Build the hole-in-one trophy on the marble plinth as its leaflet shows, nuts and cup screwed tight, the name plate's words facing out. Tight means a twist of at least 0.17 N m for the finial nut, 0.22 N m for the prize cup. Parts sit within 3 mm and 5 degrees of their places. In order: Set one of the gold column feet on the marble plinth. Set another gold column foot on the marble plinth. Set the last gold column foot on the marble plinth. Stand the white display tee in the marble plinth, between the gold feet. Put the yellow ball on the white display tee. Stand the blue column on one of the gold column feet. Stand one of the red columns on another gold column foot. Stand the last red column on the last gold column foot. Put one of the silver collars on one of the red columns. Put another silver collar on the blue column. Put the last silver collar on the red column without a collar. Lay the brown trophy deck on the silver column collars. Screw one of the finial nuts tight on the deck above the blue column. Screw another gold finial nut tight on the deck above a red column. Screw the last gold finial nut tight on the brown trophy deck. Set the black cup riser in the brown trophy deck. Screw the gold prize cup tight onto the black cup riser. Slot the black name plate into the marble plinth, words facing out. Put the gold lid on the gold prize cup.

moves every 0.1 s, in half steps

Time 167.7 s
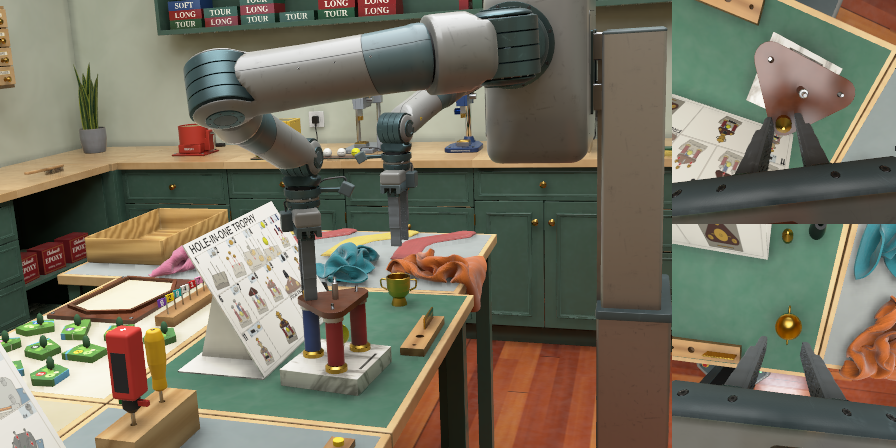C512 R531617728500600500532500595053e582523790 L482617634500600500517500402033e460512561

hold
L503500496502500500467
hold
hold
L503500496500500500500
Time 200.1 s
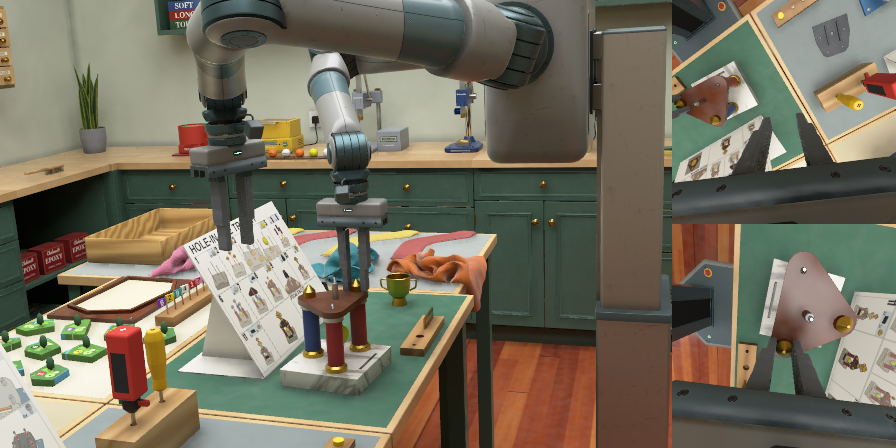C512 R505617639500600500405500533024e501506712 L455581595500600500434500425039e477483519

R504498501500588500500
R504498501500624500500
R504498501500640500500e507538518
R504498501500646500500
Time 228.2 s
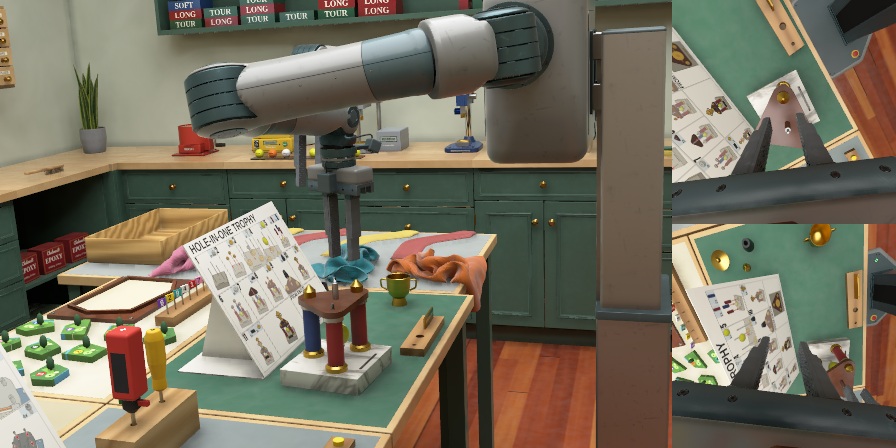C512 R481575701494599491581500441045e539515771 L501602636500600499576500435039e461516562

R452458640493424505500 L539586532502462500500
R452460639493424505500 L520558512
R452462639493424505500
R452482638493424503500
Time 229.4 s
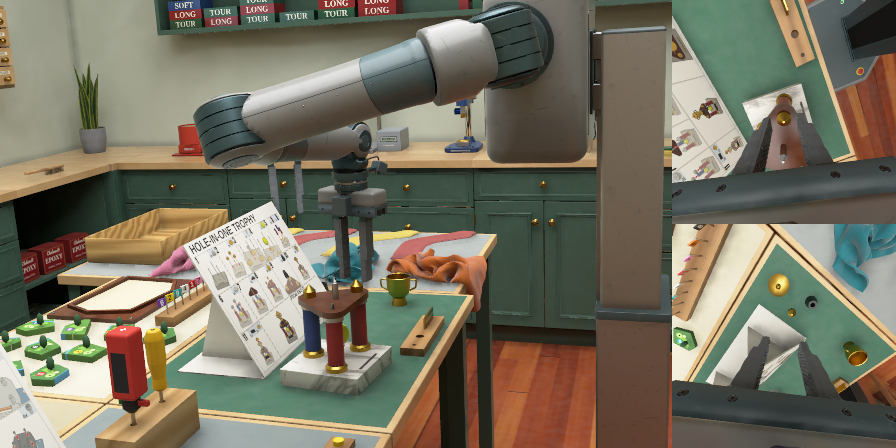C512 R465603746504598480598499519045e547526774 L505611639500600500583500444039e462528567

R503674496
R503668496
R503660496
R503632496
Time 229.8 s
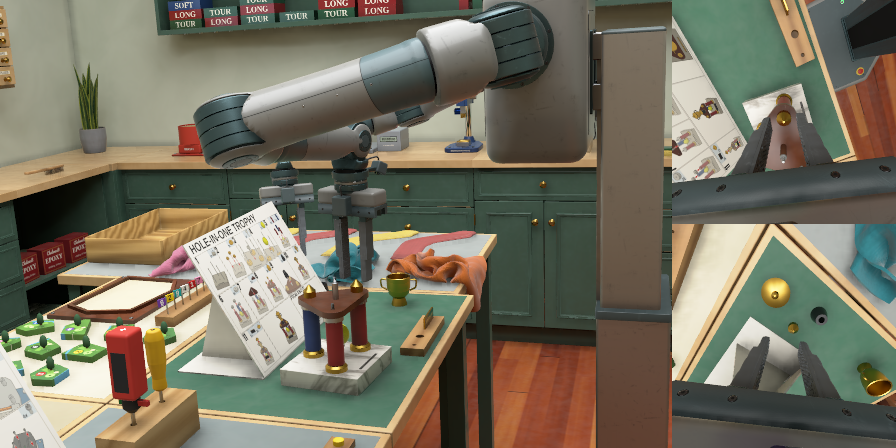C512 R466630746504598480598500519045e545539769 L505611639500600500583500444039e462528567

R503598496
R501558496
R500528498
hold
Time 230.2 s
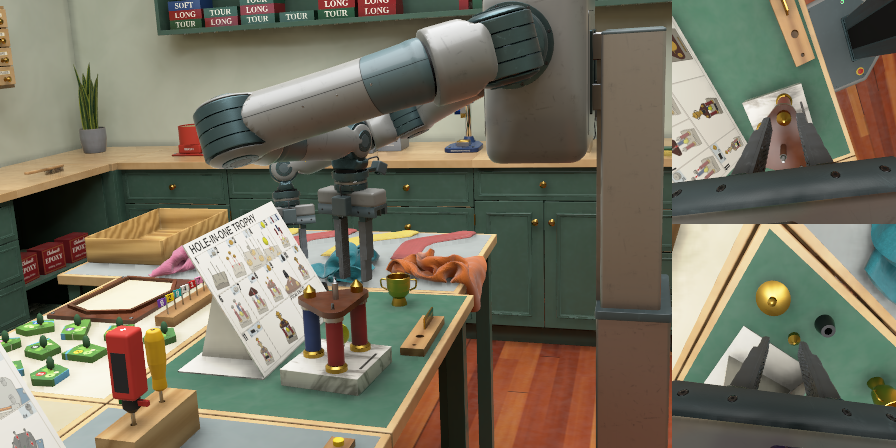C512 R466640746504598480598500519045e544545765 L505611639500600500583500444039e462528567

hold
hold
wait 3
R501496494
hold
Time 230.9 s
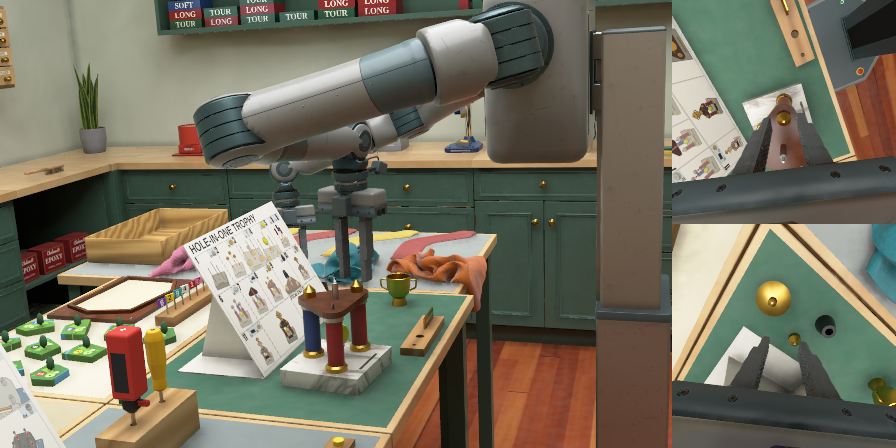C512 R465640746503598481598500519045e544546765 L505611639500600500583500444039e462528567

hold
hold
L500502498
L500514498
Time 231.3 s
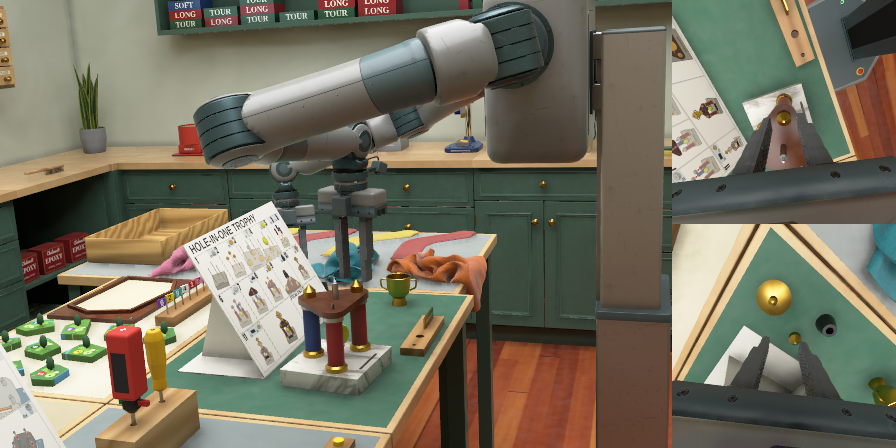C512 R465640746503598481598500519045e544546765 L505611639500600500583500444039e462528567

L502528498
L502534498
L502532498500500500500
L502522498
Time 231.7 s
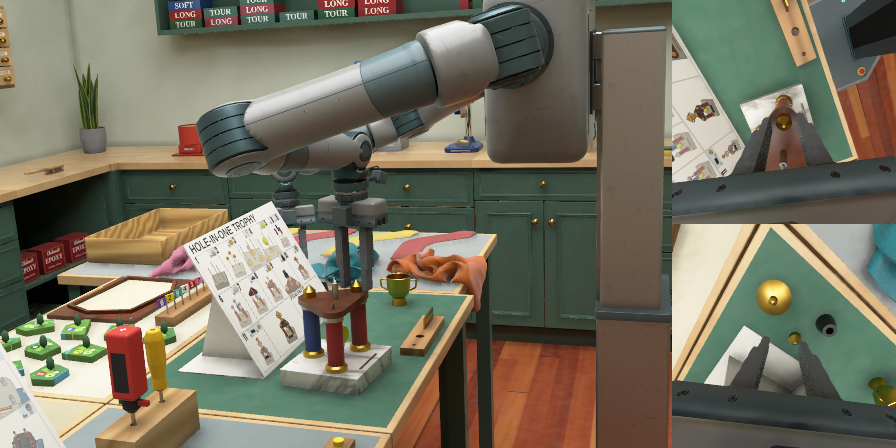C512 R465640746503598481598500519045e544546765 L505616639500600500583500444039e463531567

hold
hold
hold
L502500498500500500461
hold
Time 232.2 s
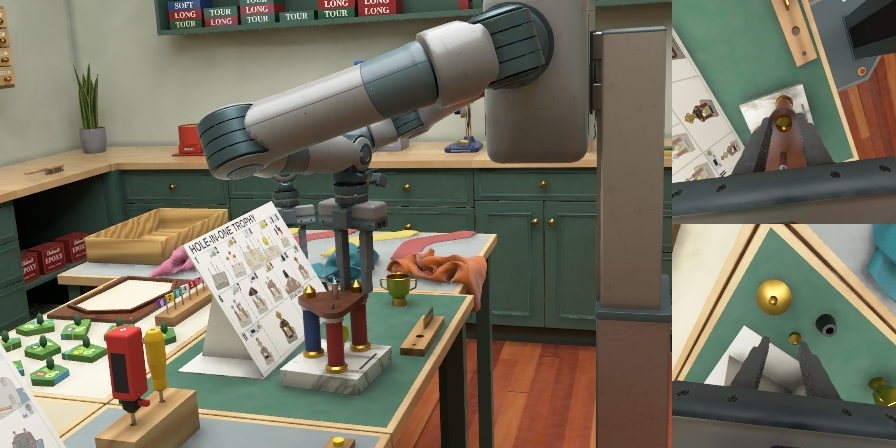C512 R465640746503598481598500519045e544546765 L505617639500600500583500444036e464532567

hold
hold
L502500498500504500500
L502500498500526500500
L502500498500554500500
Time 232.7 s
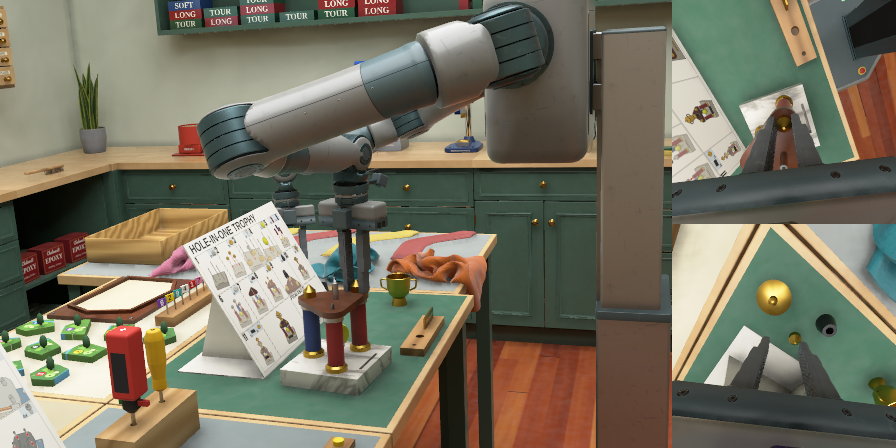C512 R465640746503598481598500519045e544546765 L505617639500600500581500442024e463532567

L502500498500576500500
L502500498500582500500
L502500498500564500500
hold
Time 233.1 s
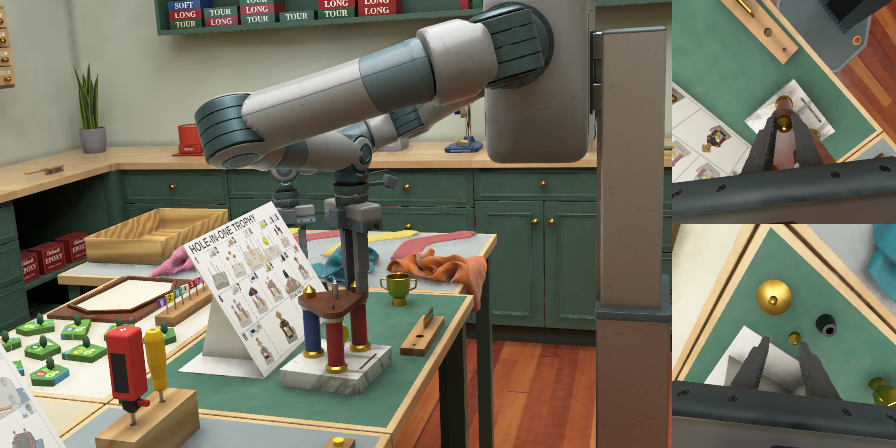C512 R465640746503598481598500519045e544546764 L505617639500600500553500415025e462528569

L500500498
hold
hold
hold
L500500498500528500500
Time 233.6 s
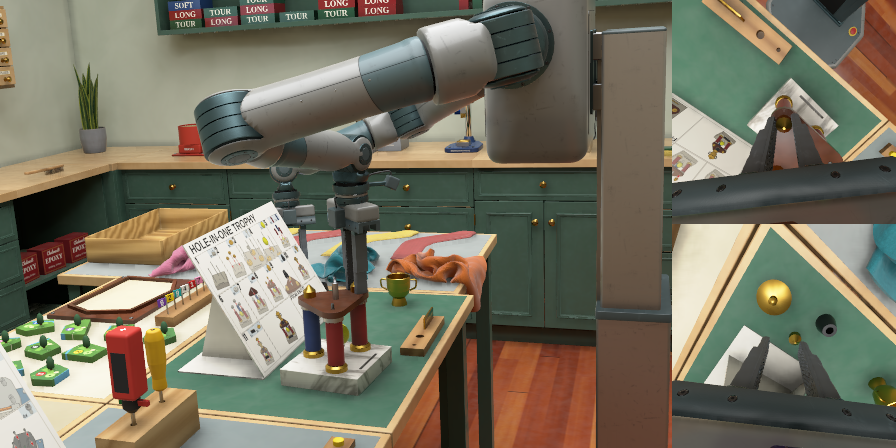C512 R465640746503598481598500519045e544546765 L505617639500600500547500412024e462527570

L500500498500554500500e494470513
L502500498500578500500
L502500498500582500500
L502500498500564500500
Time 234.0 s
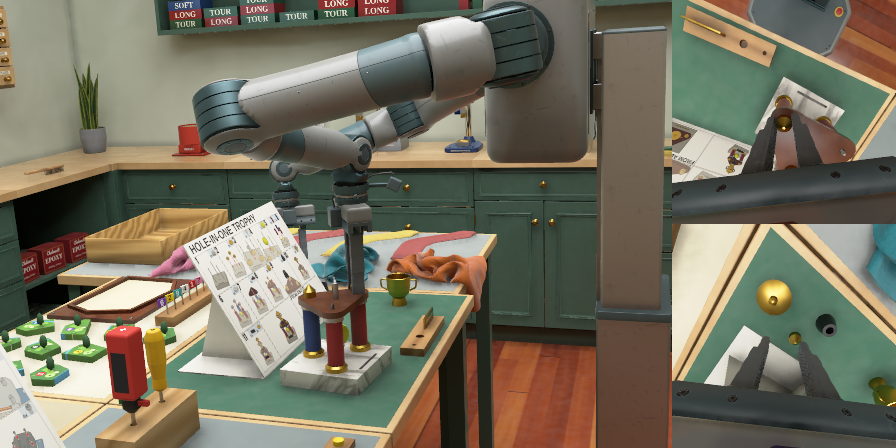C512 R465640746503598481598500519045e544546764 L505617639500600500516500401024e461523572

hold
hold
hold
hold
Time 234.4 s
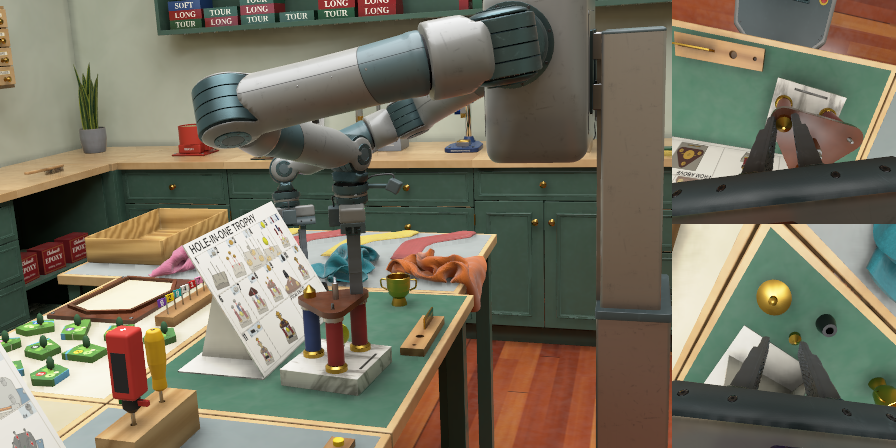C512 R465640746503598481598500519045e544546764 L505617639500600500500500400024e461521573

hold
R513512494
R527530489
R539554485
R542568483
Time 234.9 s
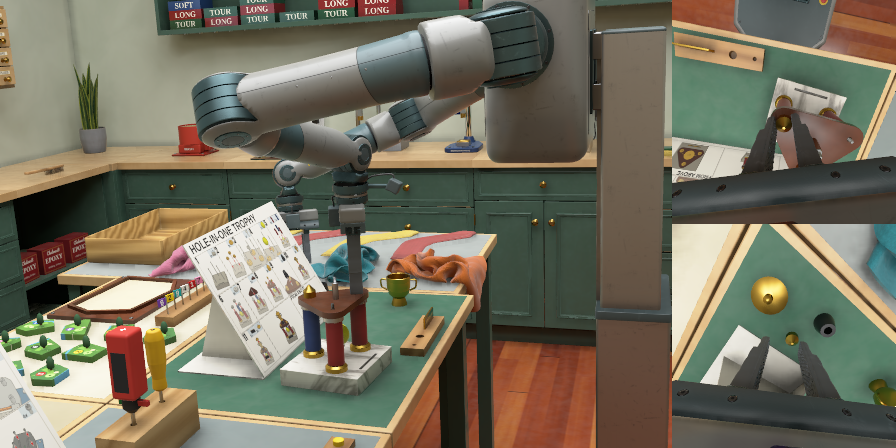C512 R468644745503598481598500519045e546547765 L505617639500600500500500400024e461521573

R531564487
R518550491
R507530495
hold
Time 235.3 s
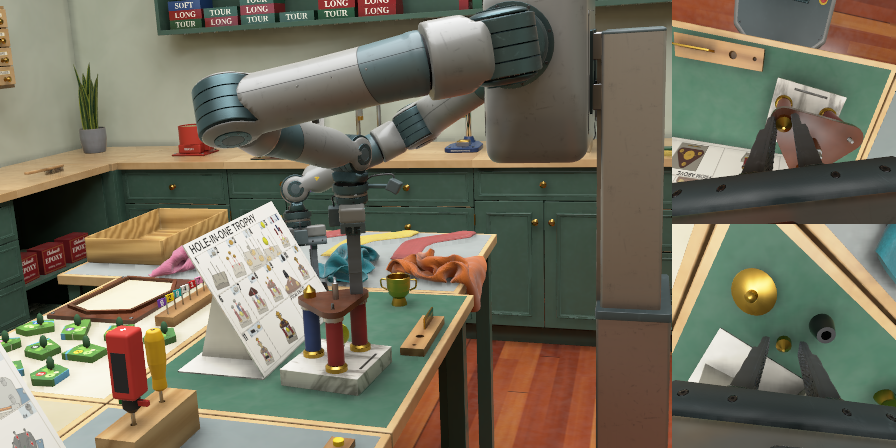C512 R472653743503598481598500519045e547552763 L505617639500600500500500400024e461521573

hold
hold
hold
R502498498500500500460 L502500498500500500515
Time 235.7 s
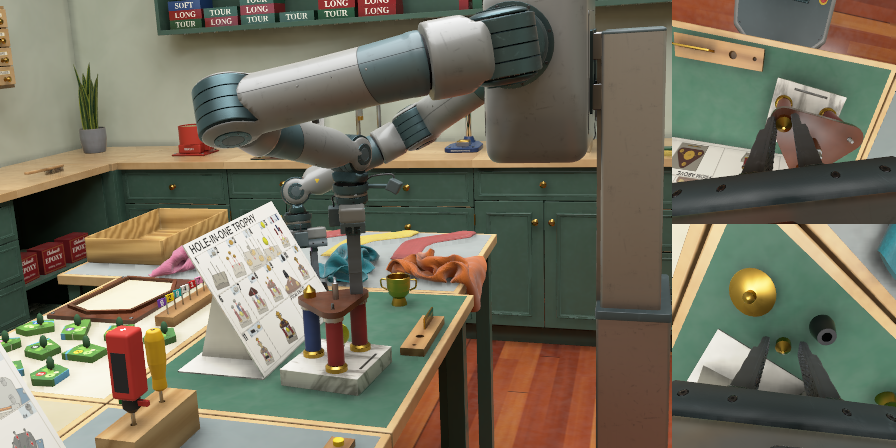C512 R472654743503598481598500519045e547552763 L505617639500600500500500400024e461521573

R502498498500500500460
R502498498500500500460
R502496498500500500490
R500494498500500500490 L502496498
R498476500500500500490 L500478498
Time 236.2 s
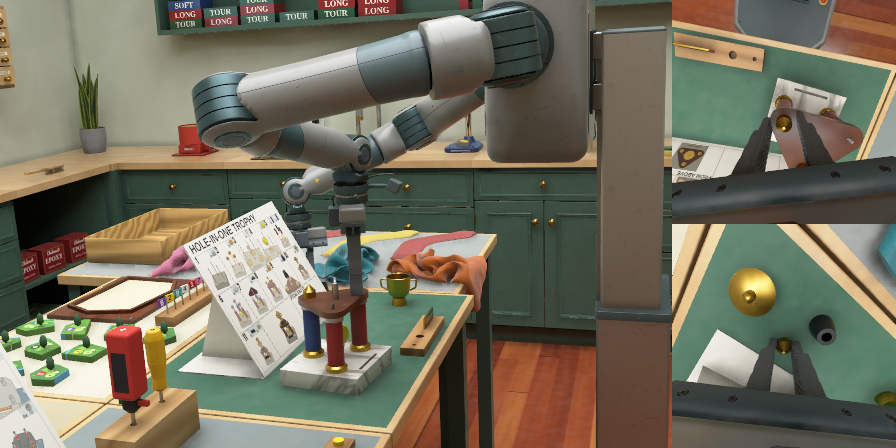C512 R472654743504598480598500519024e547552763 L505617639500600500500500400039e461521573

R492454501 L493456493500494500500
R474418507 L469426480500472500500
R457386512 L442410463500446500500
R459352513e470424519 L413418445500420500500
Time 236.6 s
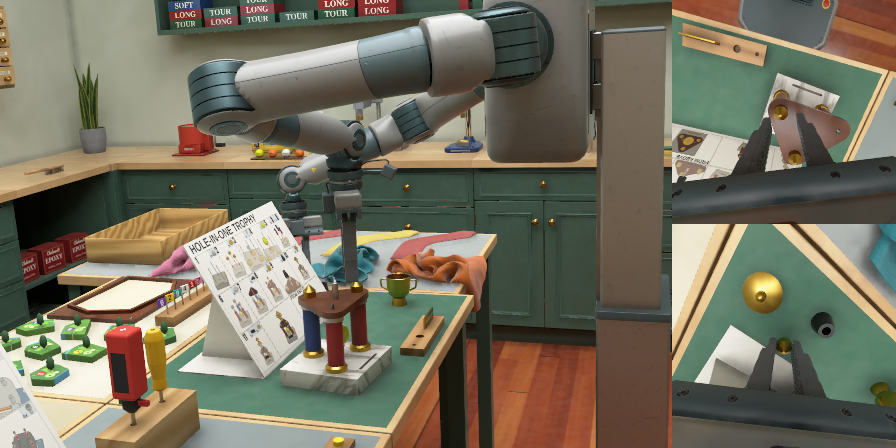C512 R469644744503598480598501519024e546548765 L501608637500600500512500401039e460514568

R475332505 L393438431500402500500
R490322500 L382456425500392500500
R500318498 L378462422500388500500
R502318498 L376464422500388500500
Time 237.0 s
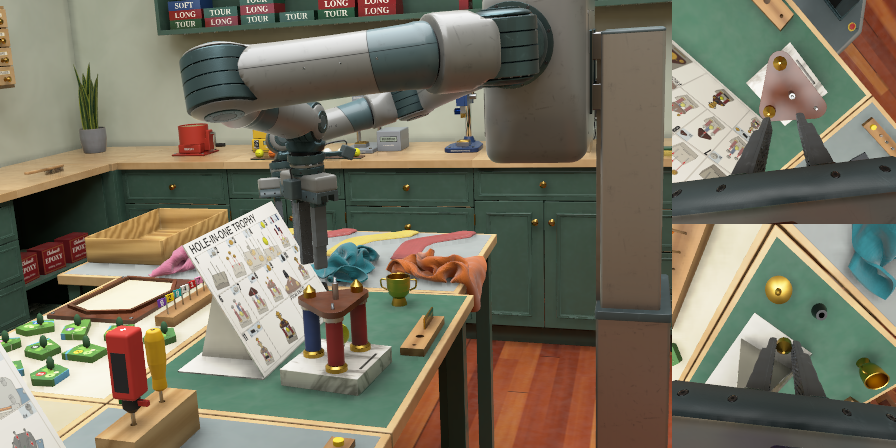C512 R465618745503598481598501519024e546534771 L483600626500600500562500422039e463508547

R505318497498498498500 L376466424500388500500e530476404
R507320485498492498500 L376466424498388502500
R510324467500482498500 L376466424498388502500
R519346432500462498500 L376466424498388502500
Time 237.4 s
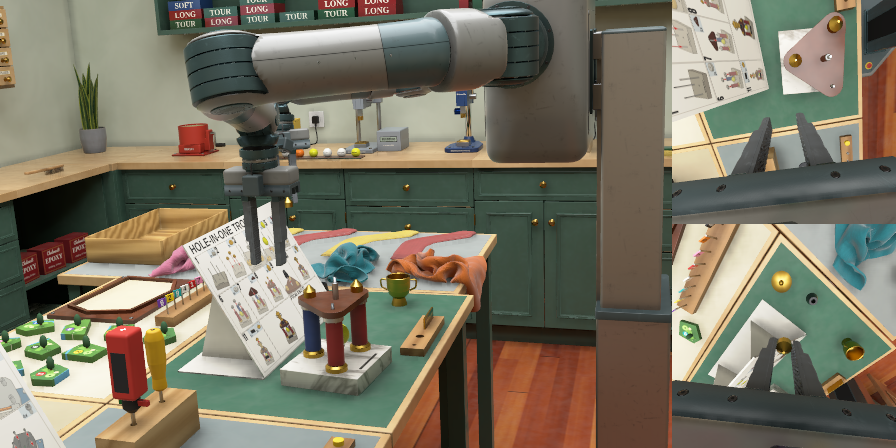C512 R465590744504598481597501522024e547521775 L463594615501600500596499472039e468505532

R525376397500442498500 L380472425500390502500
R533422366500424498500 L391496431500400502500
R538464348500414498500 L407526440500416502500e510510479
R540498341498410498500 L438546460500442502500e503518494
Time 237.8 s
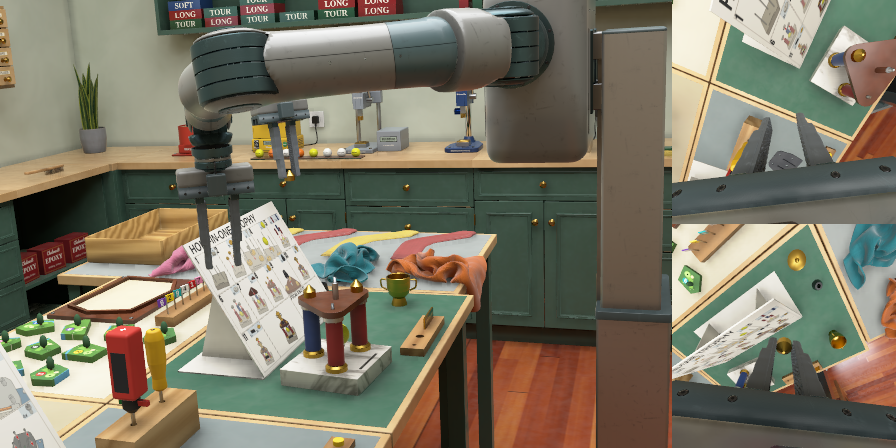C512 R470574726510598484584500555024e540514772 L445593604501600500596499528039e471505525

R540516341498408498500 L466550477500468502500
R540524341498408498500 L487534494
R542526341498408500500
R542526341498408500500 L502504500
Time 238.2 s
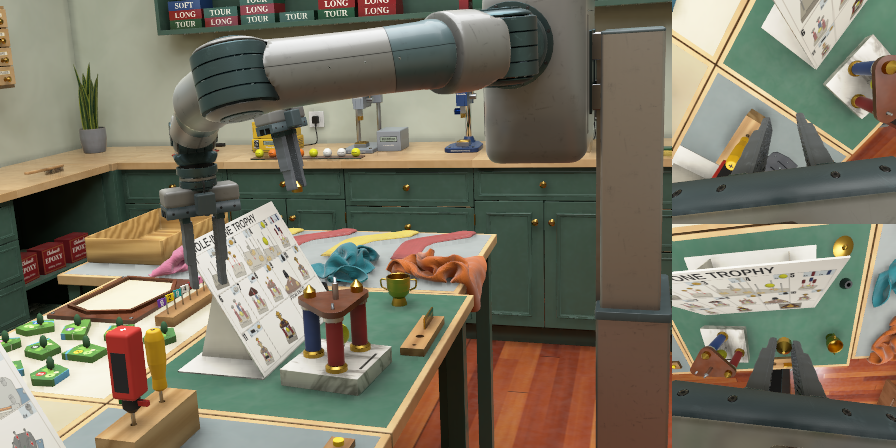C512 R475577701518598491547499588024e529517761 L440599601500600500591500542039e471507525

R540526341498408500500e419516399
R539526343500408500500e419514389
R538526342500408500500e421512379
R537526344500410500500e425514370
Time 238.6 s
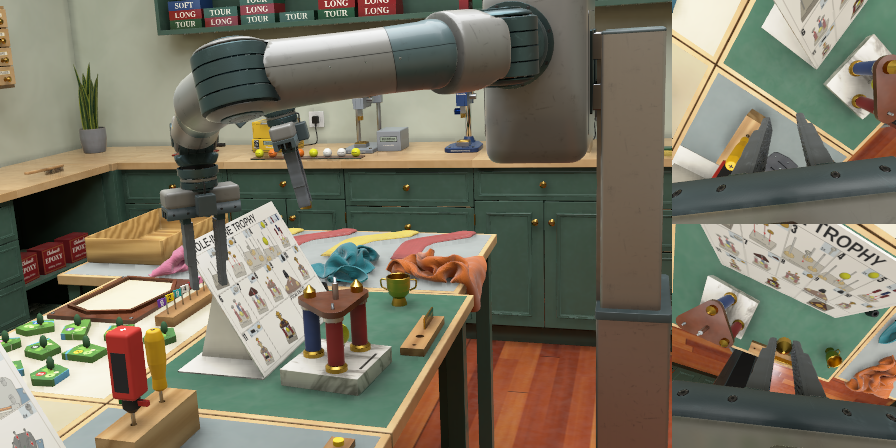C512 R481582676520598501498499600024e516519745 L440600601500600500591500541039e471507525

R538528342498410500500e430506365
R536526342498408500500e433486357
R533526343498408500500e440478353
R533526343498408500500
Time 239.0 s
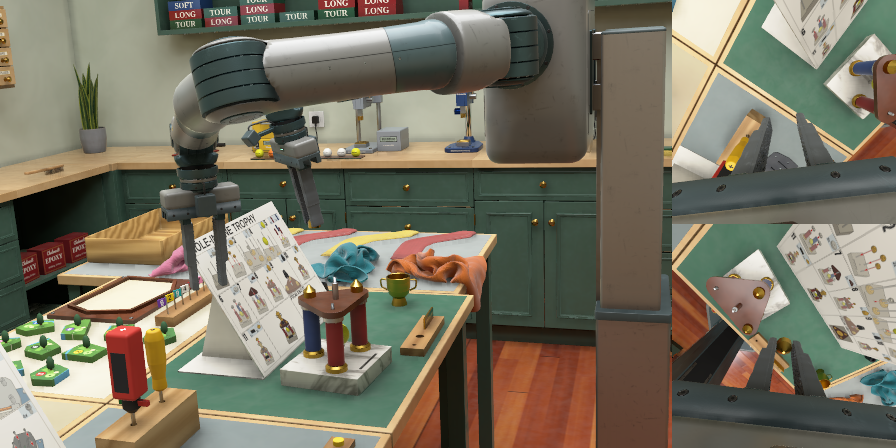C512 R486586650518598511450500586024e505518723 L440600601500600500591500541039e471507525

R533528343498410500500
R533538343498410502500
R532552351500414502500
R527580377500428502500
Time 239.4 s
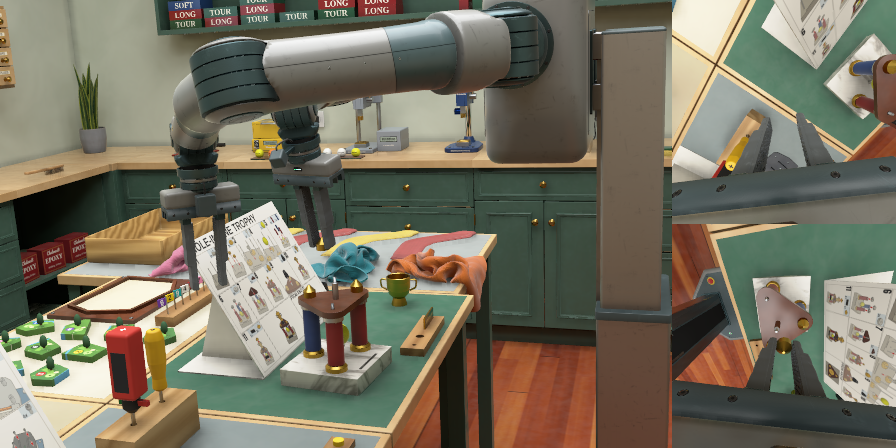C512 R491592626511598517415500552024e499519697 L440600601500600500591500541039e471507525

R521600408500446502500
R514598446498468502500
R507578475
R503546493
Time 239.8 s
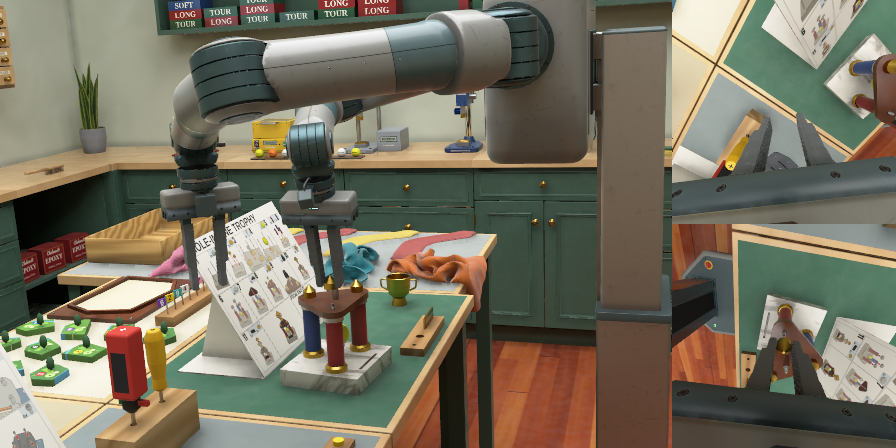C512 R493607613506598520405500530024e500526683 L440600600500600500591500541039e471507525

hold
hold
R504500501
hold
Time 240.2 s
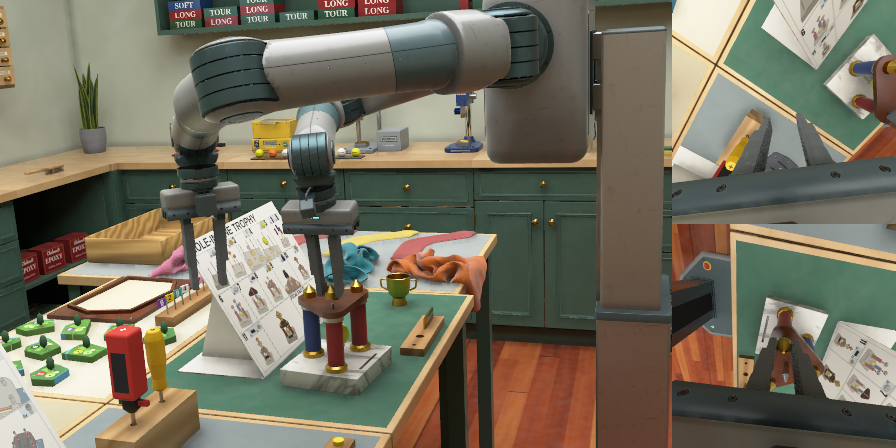C512 R493610613506598519405500530024e501528683 L440600601500600500591500541039e471507525

hold
hold
hold
R503498505 L504496503
R503498507
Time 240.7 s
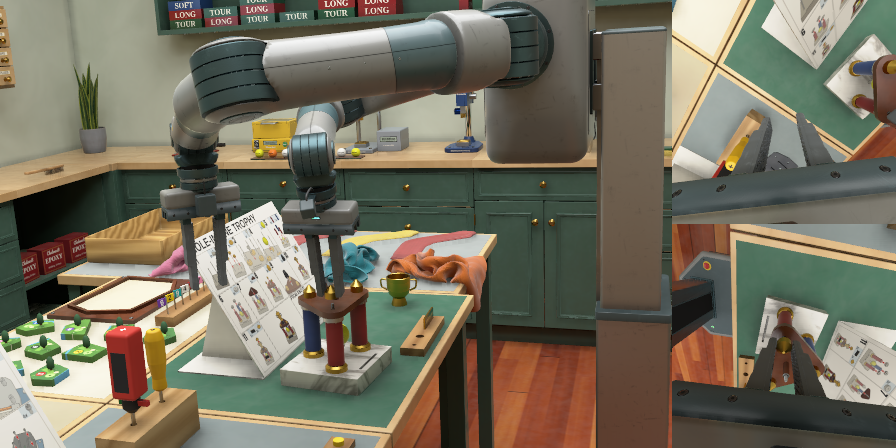C512 R493610613506598519405500530024e501528683 L440600601500600500591500541039e471507525

L504496503
hold
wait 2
R504500501
R504504501
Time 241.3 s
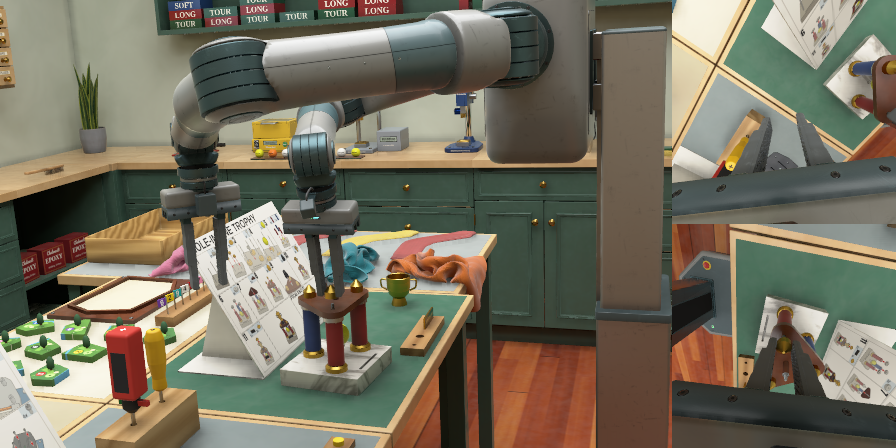C512 R493610614506598519405500530024e501528684 L441599601500600500591500541039e471507525

R504508501
R504512503
R504512503
R504512501
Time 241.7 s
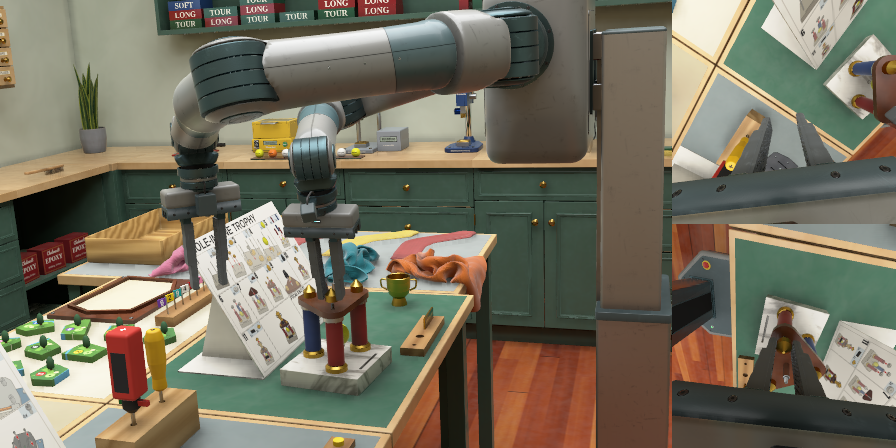C512 R494612614506598519405500530024e501529684 L441599601500600500591500541039e471507525

R502510500
R502510500
R504510501
R504510501
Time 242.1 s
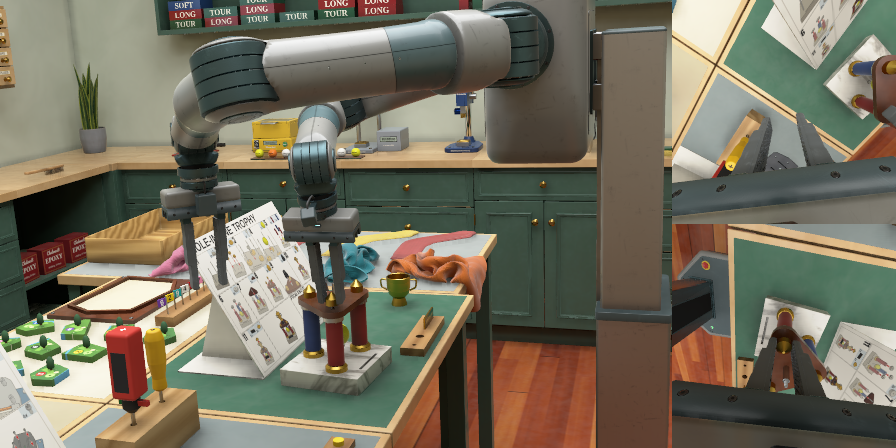C512 R493614614506598519405500530024e501530683 L441599601500600500591500541039e471507525

R504510503
L504498503
R502502502
hold
R502498502
L502498500
hold
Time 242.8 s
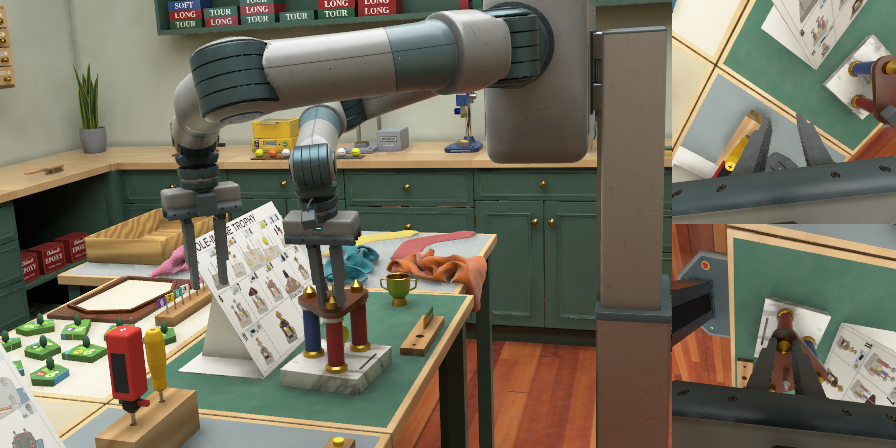C512 R494615614506598519405500530024e501531683 L441600601500600500591500541039e471507525

hold
hold
hold
R502498502500500500516
hold
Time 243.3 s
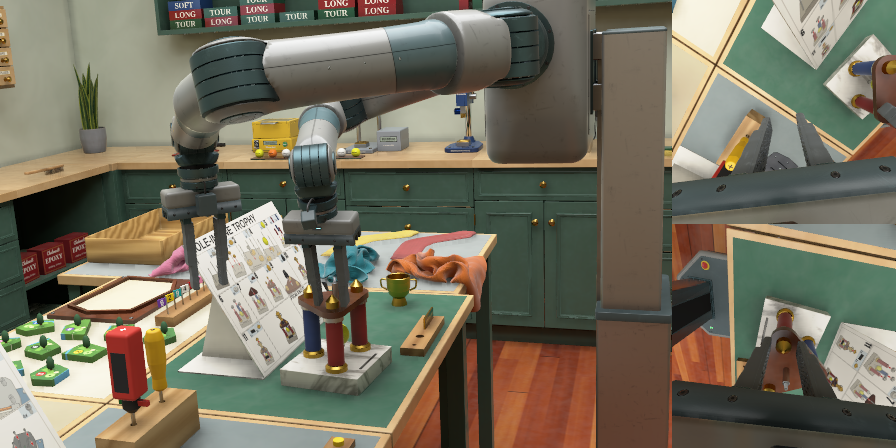C512 R493615614506598519405500530040e501531683 L441599601500600500591500541039e471507525

hold
R504498501
hold
R504500501493498503500
R504500501487498504500
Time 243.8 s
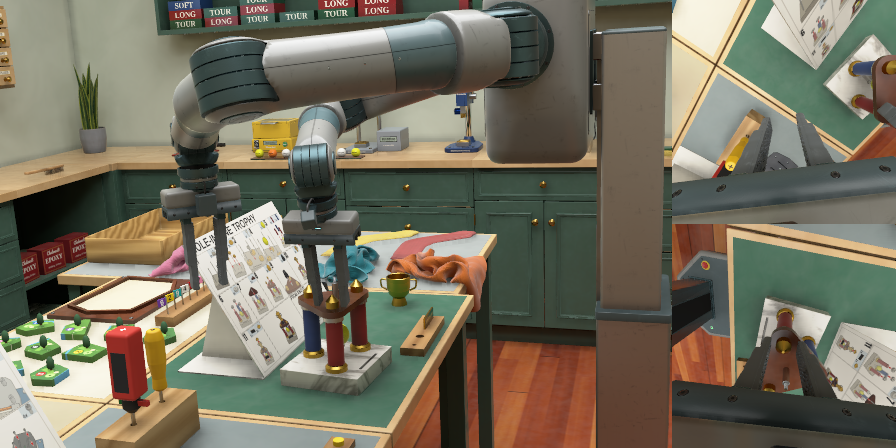C512 R493615614506598519404500530040e501531684 L441599601500600500591500541039e471507525

R504500503479500506500
R502500502474500507500
R504500501474500507500
R502500500478500508500
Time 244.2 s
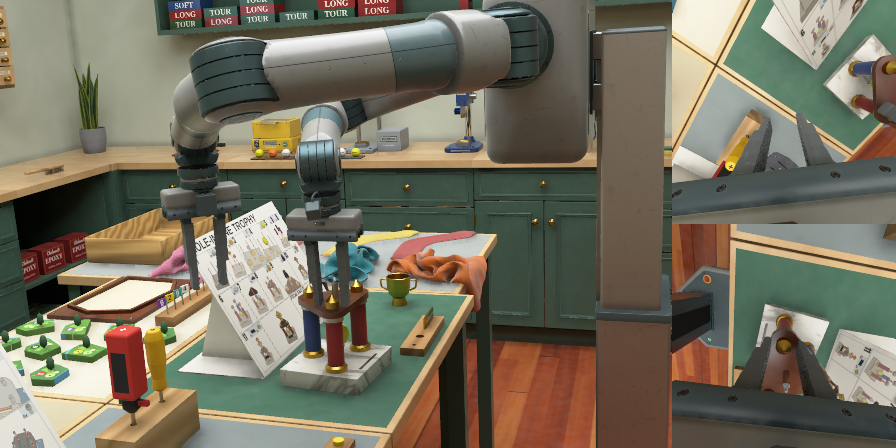C512 R493615614502600507404500529040e502532692 L441599601500600500591500541039e471507525

R504500501485500505500
hold
hold
R502498500
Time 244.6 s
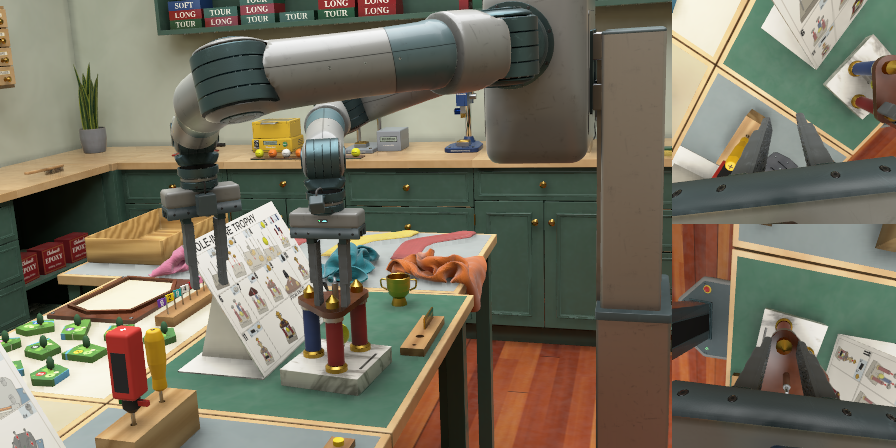C512 R494616614500600500404500529040e503533697 L441599601500600500591500541039e471507525

hold
hold
R502498500500500500460
R502498500500508500500
R504498501500548500500
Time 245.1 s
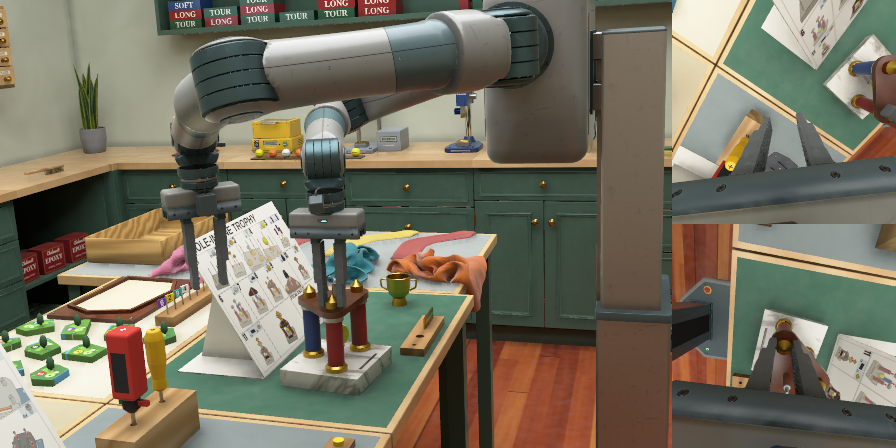C512 R494616614500600500405500531024e503533697 L441599601500600500591500541039e471507525

R502498502500592500500
R502500502500628500500e513542505
R502500502500644500500
R502500502500650500500
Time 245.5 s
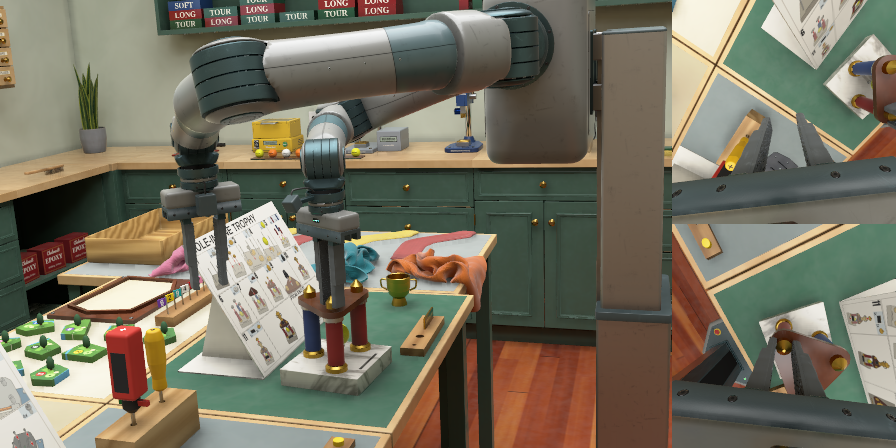C512 R494616614500600500444500583024e504538698 L441599601500600500591500541039e471507525

R502500502500652500500e520552500
R502500502500654500500
R502500502500654500500
R502500502500654500500e525558495
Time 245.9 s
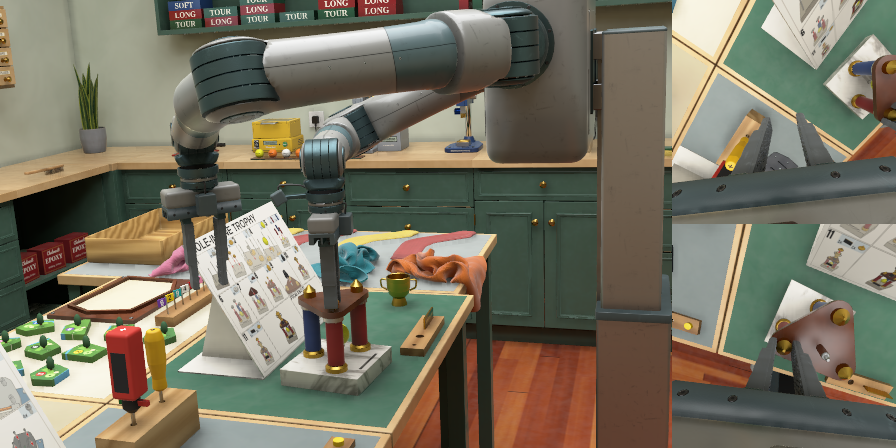C512 R494616614500600500524500597024e507546698 L441599601500600500591500541039e471507525

R502500502500652500500
R502500502502652500500
R502500502502652500500e531560485
R502500502502654500500
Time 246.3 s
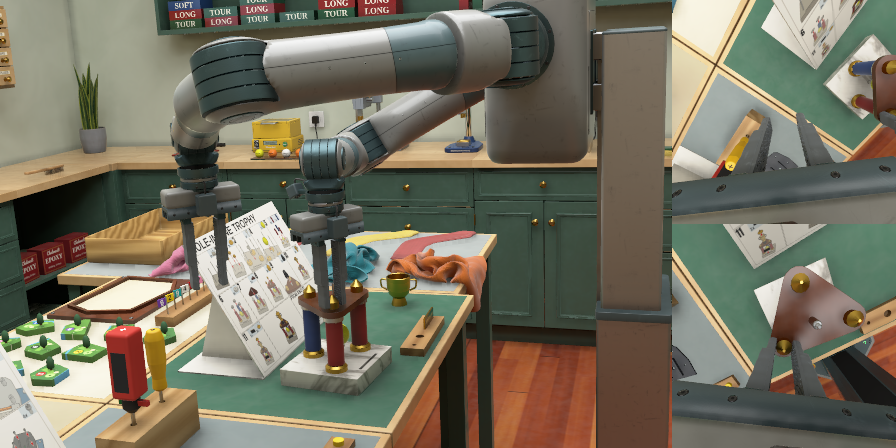C512 R494616614500600500588500548024e512555697 L441599601500600500591500541039e471507525

R502500502500654500500
R502500502500654502500e541566477
R502500502500652502500
R504500503500652500500
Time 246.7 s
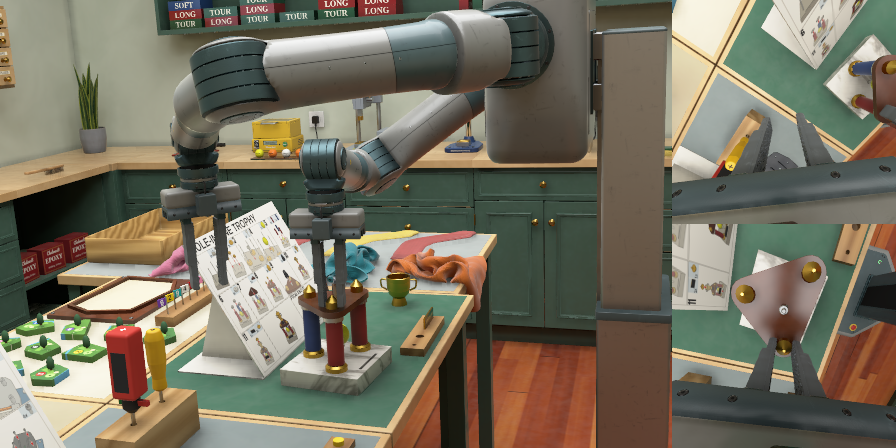C512 R494616614500600500594500467024e518565694 L441599601500600500591500541039e471507525

R504500503500652500500e547564464
R504500503500652500500
R504500503500652500500
R504500503500654500500e539542465
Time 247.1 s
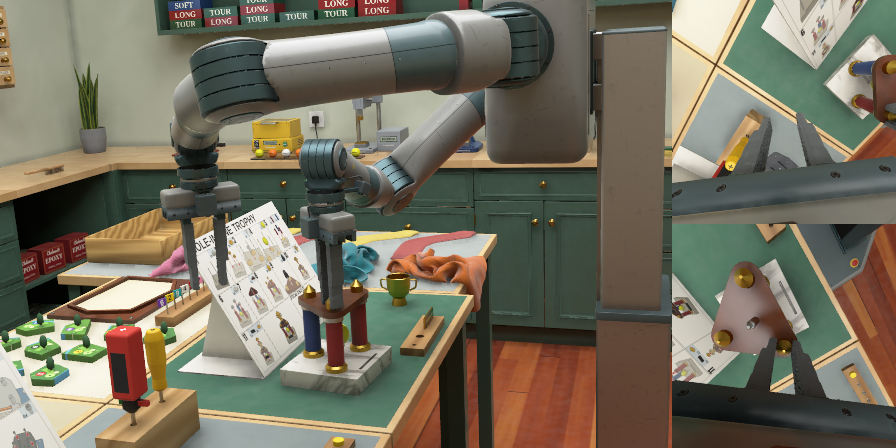C512 R493616614500600500539500408024e525575688 L441599601500600500591500541039e471507525

R504500503500654500500e525524476
R504500503500652500500e510510490
R504500503500652500500e501502496
R504500503500652500500e498500498
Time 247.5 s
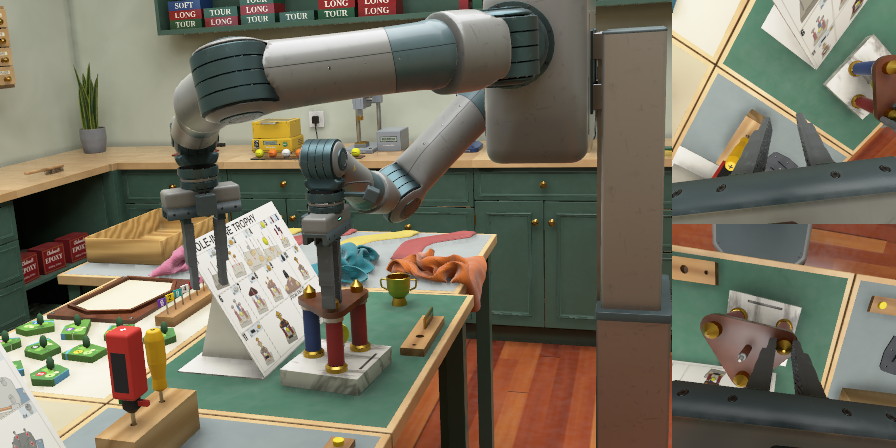C512 R493616614500600500458500409024e529579685 L441600601500600500591500541039e471507525

R504500503500652500500e498498500
R504500503500652500500e498498500
R504500503500646500500e498498500
R504500503500606500500
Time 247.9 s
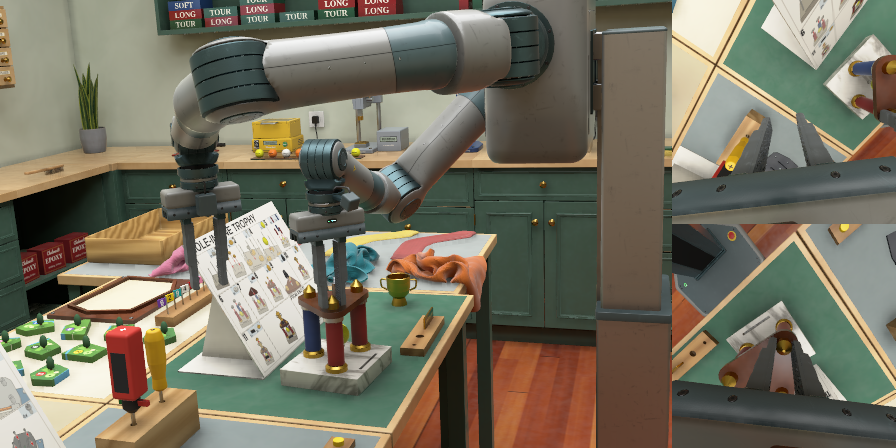C512 R493616614500600500405500469024e529579685 L441599601500600500591500541039e471507525

R504500503500562500500
hold
hold
hold
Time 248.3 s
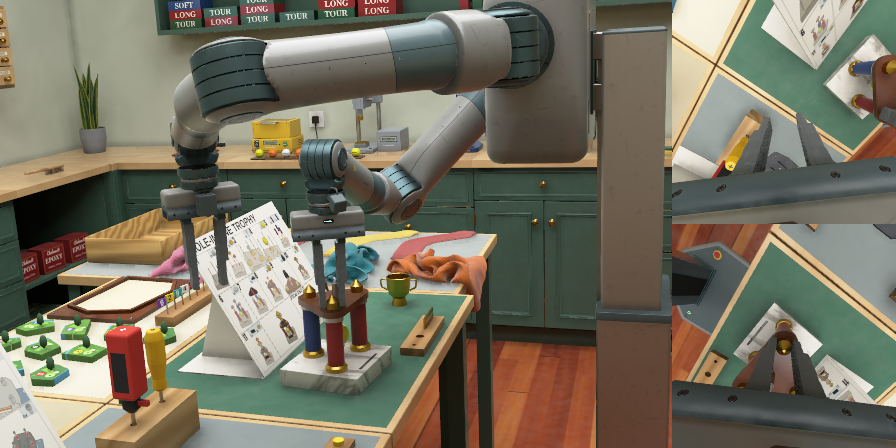C512 R494616614500600500401500486024e529579685 L441599601500600500591500541039e471507525

hold
R502498502500500500500
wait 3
R502500502500498500510
R502500502500488500500e481480513
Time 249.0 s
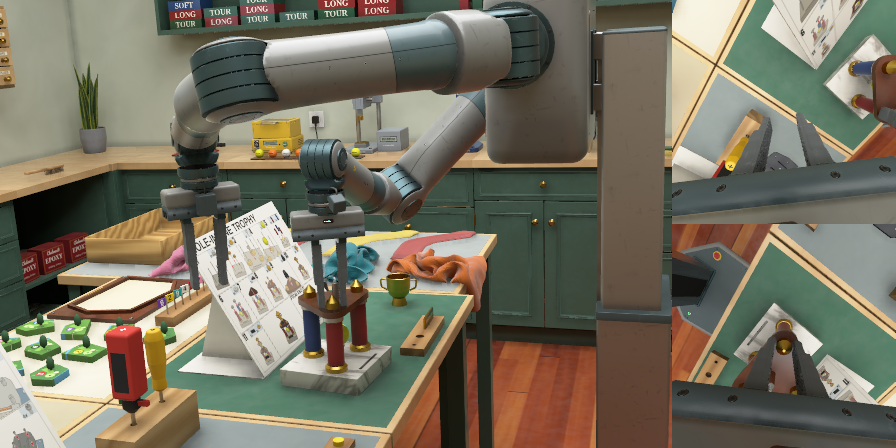C512 R493616614500600500401500487034e529579685 L441599601500600500591500541039e471507525

R502498498500452500500e443436542
R502498498500410500500e404380568
R502498500500376500500e384340574
R503498505500362498500e404350557
